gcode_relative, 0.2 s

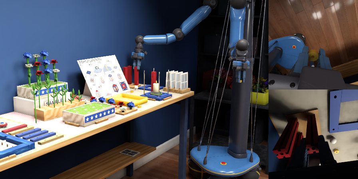R 688 -246 992, 15 15 -98, -68 73 0, 25. L 219 532 1008, 2 6 -100, 99 10 3, 24. Base. Camera 1446 2546 1425, -25 -95 -21, -97 26 0

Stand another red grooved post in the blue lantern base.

T1 G91 G1 X0.2 Y0.1 Z23.4 A0.0 B0.0 C0.0 S16.1
T2 G91 G1 X0.0 Y0.0 Z0.0 A0.0 B0.0 C0.0 S0.3
